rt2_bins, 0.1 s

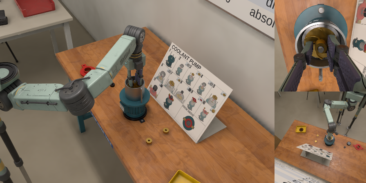R 754 -41 956, 0 0 -100, 99 13 0, 27. Base. Camera 393 -960 1809, 28 68 -68, 93 -38 0

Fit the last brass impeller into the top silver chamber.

0 128 128 128 128 128 128 186 128 128 128
